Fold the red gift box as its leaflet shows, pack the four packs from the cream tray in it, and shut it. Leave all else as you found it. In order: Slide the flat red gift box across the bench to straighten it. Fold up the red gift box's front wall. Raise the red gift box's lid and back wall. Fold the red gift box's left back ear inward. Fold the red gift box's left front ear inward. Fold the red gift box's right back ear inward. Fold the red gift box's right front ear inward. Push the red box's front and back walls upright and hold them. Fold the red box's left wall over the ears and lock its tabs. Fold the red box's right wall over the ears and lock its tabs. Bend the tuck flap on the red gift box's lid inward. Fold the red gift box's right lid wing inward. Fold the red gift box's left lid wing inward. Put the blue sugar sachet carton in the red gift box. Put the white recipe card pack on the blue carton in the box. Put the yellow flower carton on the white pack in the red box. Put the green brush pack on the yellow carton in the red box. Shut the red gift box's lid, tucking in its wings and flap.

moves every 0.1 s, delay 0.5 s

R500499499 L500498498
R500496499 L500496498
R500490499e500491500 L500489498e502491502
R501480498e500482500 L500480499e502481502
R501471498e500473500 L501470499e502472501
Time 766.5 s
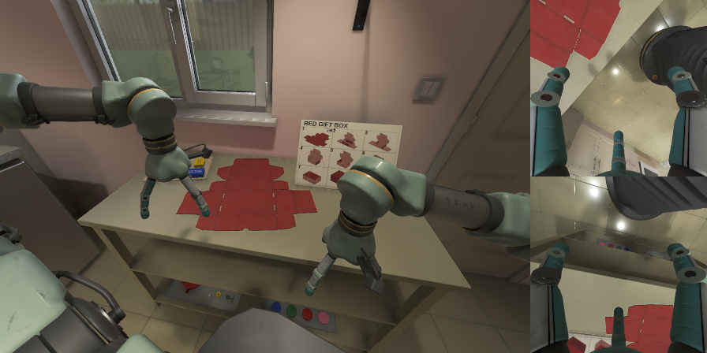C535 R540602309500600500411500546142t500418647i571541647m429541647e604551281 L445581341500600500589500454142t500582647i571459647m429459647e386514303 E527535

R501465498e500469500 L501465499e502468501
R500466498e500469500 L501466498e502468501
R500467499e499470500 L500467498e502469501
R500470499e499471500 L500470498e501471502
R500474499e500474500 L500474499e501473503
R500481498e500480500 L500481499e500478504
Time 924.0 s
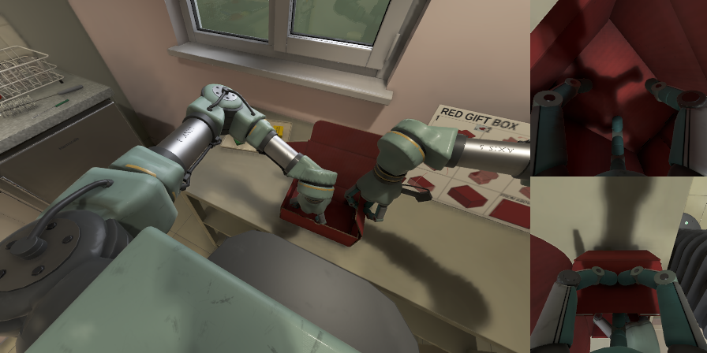C552 R570617316504600498418502443031t500475642i518509640m479512641e618539272 L539641331519595526560468574078t500550646i543475646m465478646e472561350 E527552

R546495478508500517500t500498500 Li500490502m482490501
R550503477508500517500 Lm481490501
R551508476508500517500i499499500 Li501491502m480489501
R549509477508500516500 Li502491502m480489501
R536507483 Lm480489500
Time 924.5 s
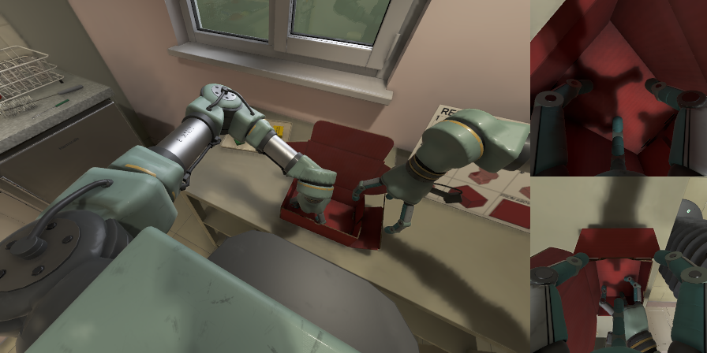C552 R577607313488599506418494443101t500444647i554531646m450529647e630539254 L539641331519595526560468574078t500550646i541475646m464477646e472561350 E527552

Li502491502m480489500
R508501496501500503500 Li502491502m481489500
R502500499500500501500 Li502491502
Lm484489500
Li503492501
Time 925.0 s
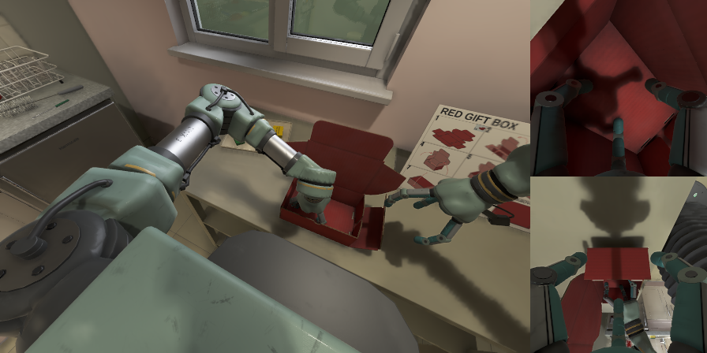C552 R594609305467593516421482441100t500442647i551529647m450529647e639547229 L539641331519595525560468574082t500550646i542474647m459476646e471561351 E527552

R500502500500500501500t500504500i497498500m503498500 Lm489490500
R502511500503500507500t500511500i490494500m510494500 Lm491491500
R504522499506500514500t500511500m510494500 Lm494492501
R506531499509500519500t500508500i496498500m504498500 Lm496493501
R507535498510500522500i496498500m503498500 Lm498493501
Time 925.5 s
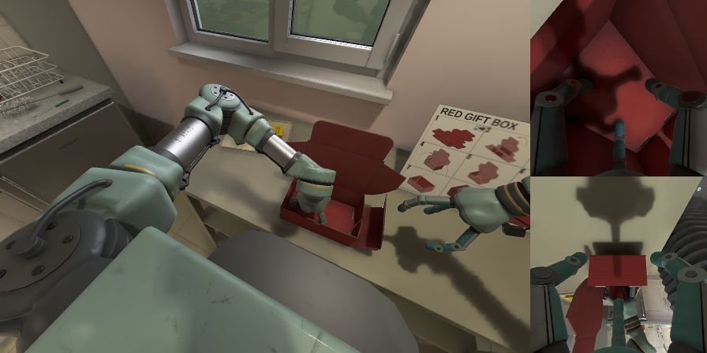C552 R598609303463591517422480441100t500442647i551529647m450529647e640548226 L539641331520595525560468574088t500550646i543474647m451474646e471561351 E527552

R506538500511500522500t500504499i492495499m508495499 Lm500494502
R502538501511500522500t500501500i497499500m502499500 Lm501494502
R493537505510500520500t500499500 Li501493502m502495502
R484534508509500517500e493533505 Lm503495502
R475526513506500512500t500499500 Li500493502m504496502
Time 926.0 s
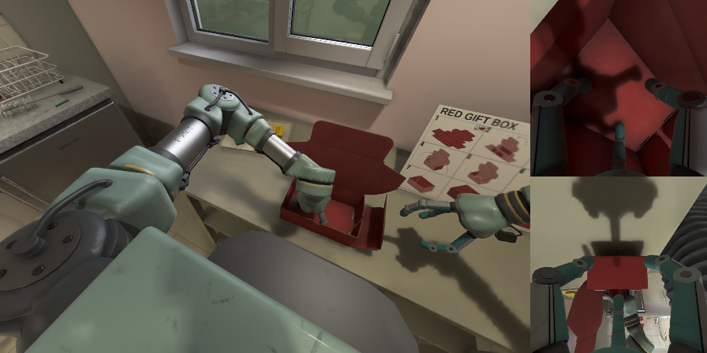C552 R599615303451584522425473439079t500454647i542524647m458524647e640556221 L540641331520595524560468574091t500550646i544474646m448472646e471562351 E527552

R468518516i501500500 Lm505496501
R464511517 Li499493501m506496501
R463505517 Li498493501m507497501
R465498515499500498500 Lm508497501
R469492514498500496500 Lm510497501
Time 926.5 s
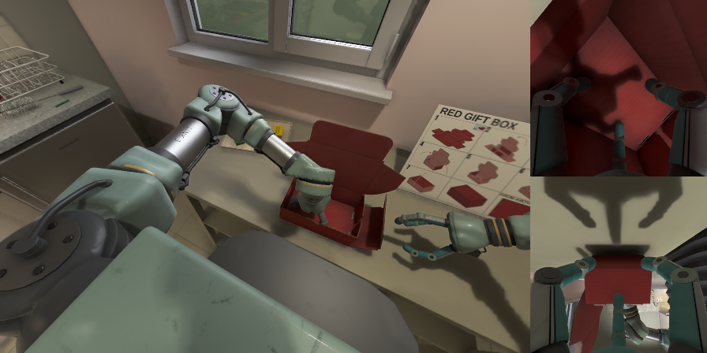C552 R597629305431565531435462435074t500454646i539523647m461523647e638569220 L540641331520595524560469574090t500550646i546475647m450473647e470562351 E527552

R473487512497501493500 Li496492501m511498501
R477486511496501490500 Lm512498501
R479486510495500488500 Lm513499501
R480488510494500486500 Li495493502m514499501
R480490510492500484500 Li494493502m515499501
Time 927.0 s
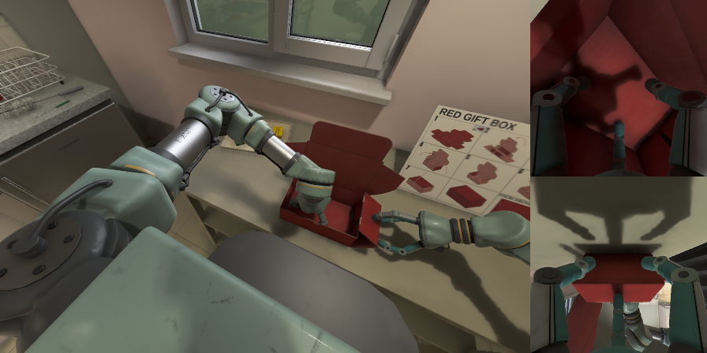C552 R584633311429562532436461434075t500454646i539523647m460523647e637573227 L540641331520595524560469574090t500550646i546475646m450473647e471562351 E527552

R479492510491500481500 Li493493502m516500501
R479495510490500479500e488465548 Lm517500500
R480498509489500477500e484465551 Li492492501m518500500
R484502508488500474500t500501500i500501500e477464557
R488506506487500472500 Li492492501m514499500
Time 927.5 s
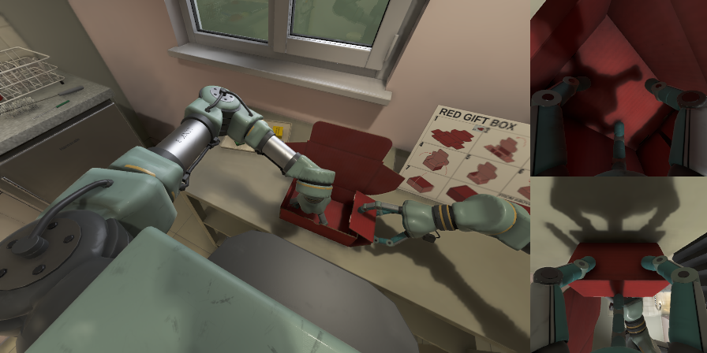C552 R576629314438573529431466436076t500454646i540522647m460523647e636565236 L540641331520595524560469574090t500550646i547475646m451473646e471562351 E527552

R493506504490500477500 Li492492502
Lm510498501
Lm507497501
Li493491502m505497501
Rm501500500 Lm502496501
